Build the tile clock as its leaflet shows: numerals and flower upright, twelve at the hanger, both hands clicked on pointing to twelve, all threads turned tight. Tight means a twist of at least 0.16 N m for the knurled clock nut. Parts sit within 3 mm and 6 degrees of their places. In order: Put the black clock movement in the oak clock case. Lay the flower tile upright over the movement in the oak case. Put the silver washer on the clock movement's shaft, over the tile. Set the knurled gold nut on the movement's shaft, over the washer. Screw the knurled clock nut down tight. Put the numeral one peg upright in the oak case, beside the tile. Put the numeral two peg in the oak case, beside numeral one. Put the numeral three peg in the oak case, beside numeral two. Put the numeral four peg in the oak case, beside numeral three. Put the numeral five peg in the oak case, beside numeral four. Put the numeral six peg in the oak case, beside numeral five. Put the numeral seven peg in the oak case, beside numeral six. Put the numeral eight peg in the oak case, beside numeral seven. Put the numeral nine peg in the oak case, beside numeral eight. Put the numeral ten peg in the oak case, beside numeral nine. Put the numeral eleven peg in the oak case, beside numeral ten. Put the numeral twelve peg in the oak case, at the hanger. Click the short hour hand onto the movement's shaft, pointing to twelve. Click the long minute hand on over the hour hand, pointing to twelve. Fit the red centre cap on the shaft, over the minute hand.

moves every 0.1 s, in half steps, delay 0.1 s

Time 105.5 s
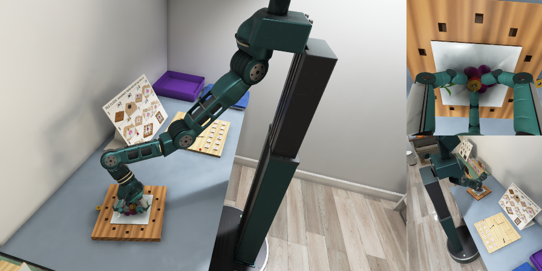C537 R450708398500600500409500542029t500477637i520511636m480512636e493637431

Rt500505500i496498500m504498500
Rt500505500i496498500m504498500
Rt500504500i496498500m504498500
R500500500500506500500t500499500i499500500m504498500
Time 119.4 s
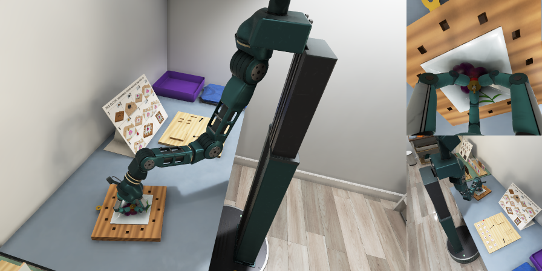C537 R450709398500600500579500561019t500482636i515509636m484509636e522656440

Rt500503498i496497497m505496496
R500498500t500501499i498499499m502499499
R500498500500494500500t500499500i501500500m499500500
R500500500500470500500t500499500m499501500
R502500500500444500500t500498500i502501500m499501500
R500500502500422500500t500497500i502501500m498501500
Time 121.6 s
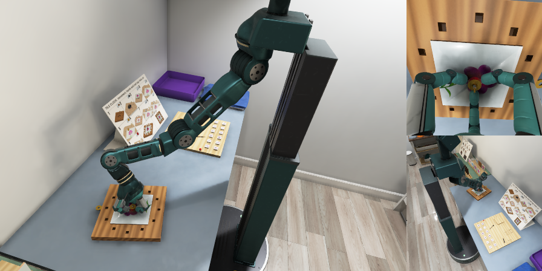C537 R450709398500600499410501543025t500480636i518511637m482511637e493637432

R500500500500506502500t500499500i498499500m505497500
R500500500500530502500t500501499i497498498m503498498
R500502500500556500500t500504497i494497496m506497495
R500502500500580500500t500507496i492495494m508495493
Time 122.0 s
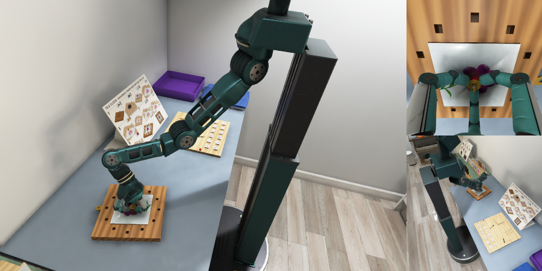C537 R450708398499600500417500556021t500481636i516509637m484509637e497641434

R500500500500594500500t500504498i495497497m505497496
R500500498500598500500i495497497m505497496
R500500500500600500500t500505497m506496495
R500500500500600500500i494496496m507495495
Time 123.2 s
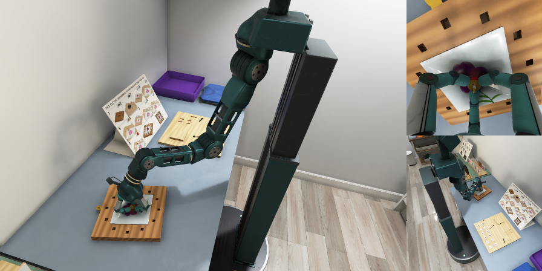C537 R450709398500600500579500561019t500482636i515509636m484509636e522656440

hold
R500498500t500503499i497498498m504497498
R500498500500494500500t500499500i499500500m501500500
R500500500502470500500i501500500m499500500
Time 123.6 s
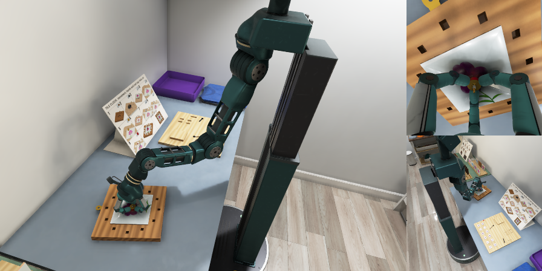C537 R450709398499600500578501562020t500482636i516509636m484509636e522656441

R500500500502442498500t500498499i501501499m499501499
R500500500500420498500t500498499i502501499m498501499
R500500500500406498500t500497500i502501500m497501500
R500502500500402498500i502501500
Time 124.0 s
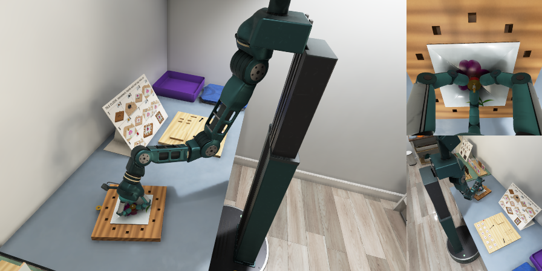C537 R450709398500600501533499594025t500479635i518510636m482510636e516654441

R498500500498400500500
R500500500498400500500
R500500500500400498500m499501500
R498500500502402498500
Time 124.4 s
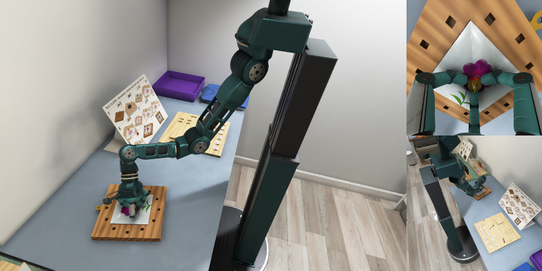C537 R450709398499600500459500591028t500477636i519511636m481511636e505648438

R498498500500404500500
R500498500500414500500i501500501
R500498500500428498500
R500500500500460498500
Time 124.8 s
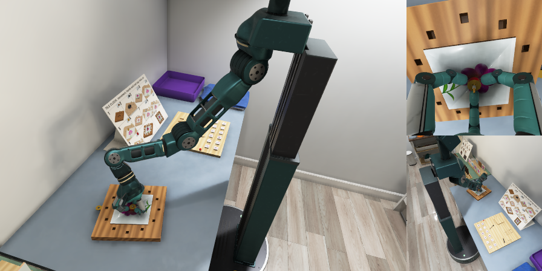C537 R450709398500600499412500548029t500477636i520511636m480512636e494638432

R500500500500488500500
Rt500499501
hold
Rt500503500i497499500m502499500
Rt500505500i496497500m504498500
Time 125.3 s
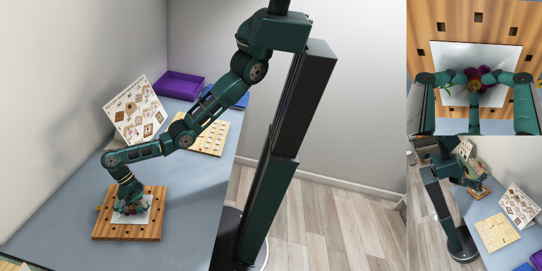C537 R450709398500600499410500543030t500477637i520512637m480512636e494637432

Rt500505500
Rt500504500i495497500m504498500
R500500500500504500500t500498500i499500500m504498501
R500500500500528500500t500500499i498499498m501499499
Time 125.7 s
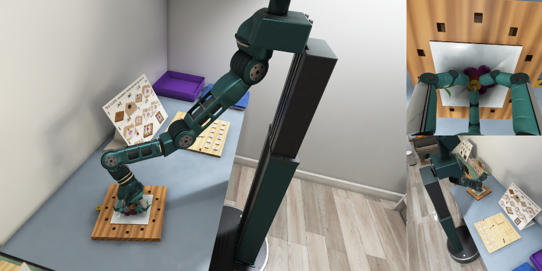C537 R450709398500600499410500544021t500481637i516509637m484509637e494638432

R500502500500558500500t500503497i495497496m504498496
R500502500500580500500t500506497i492495495m507496495
R500500502500592500500t500506497i491495495m508495495
R502498502500598500500
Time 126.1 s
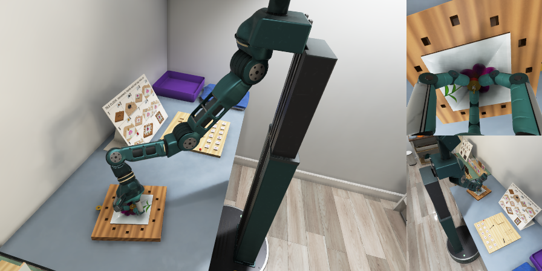C537 R450709398500600500440500580019t500482636i515509636m484509636e502645437

R502500500500600500500
R502500500500600502500
R502500500500600502500i492496495
R502500500500600502500
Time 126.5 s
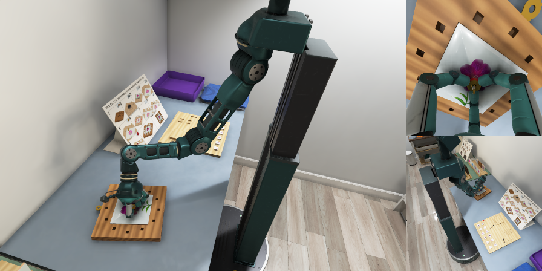C537 R450709398500600501511499599019t500482636i515509636m484509636e514653441

R502500500500598502500
R502500500500586502500
R502500498500570502500
R500498498500542502500
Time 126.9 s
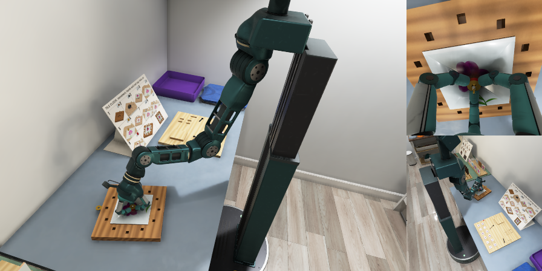C537 R450709398501600500571499570019t500482636i515509636m484509636e521656441

hold
R500498498500502502500
hold
Rt500504498i494497496m506497496
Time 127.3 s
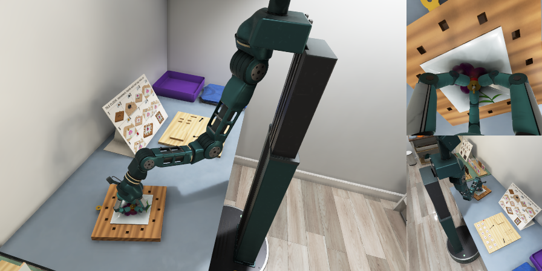C537 R450709398500600500579500561019t500482636i515509636m484509636e522656441

Rt500501499i498499499m502499499
R500500498502494500500t500499500i501500500m499500500
R500500500502470500500t500499500
R502500500500442500500t500498500i501501500m499501500
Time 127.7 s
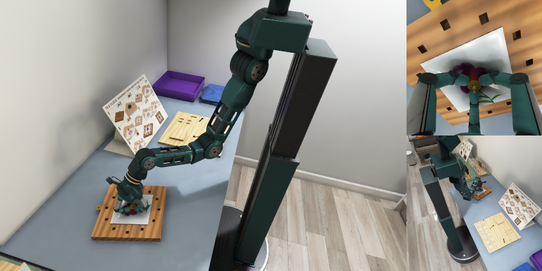C537 R450709398500600500573500568022t500481636i516509637m483510636e521656441

R500500500500420500500t500498500i502501500m498501500
R500500500500408500500t500497500i503502500m497502500
R498500500500402500500
R498500500500400500500
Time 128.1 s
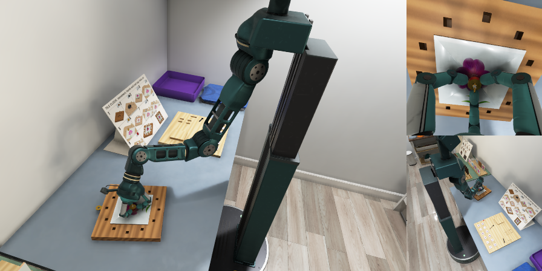C537 R450709398499600501515500599028t500478636i519511636m481511636e514653441

R498500500500400500500
R498500500500400498500
R498500500500400498500
R498500500500404500500
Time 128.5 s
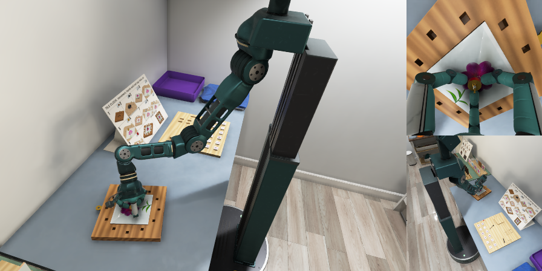C537 R450709398499600500443500582029t500477636i520511636m480511636e501645437

R500500500500414500500
R502500500500430498500
R500500500500458498500
hold
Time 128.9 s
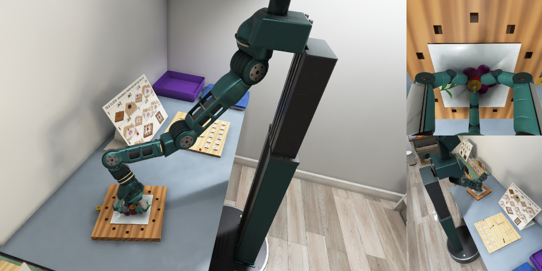C537 R450709398500600499410500543029t500477636i520511636m480511636e493637432

R500500500
hold
Rt500503500i498499500m502499500
Rt500506500i496498500m504498500
Ri496498500
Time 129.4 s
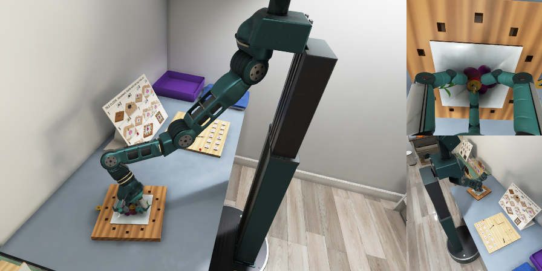C537 R450709398500600499410500543027t500479636i519511636m481511636e493637431

Rt500504500i496498500m504498500
R500500500500506502500t500499500i499500500m501500500
R500500500500530502500t500501499i497498498m503498498
R500502500500556500500t500504496i494496495m506496495
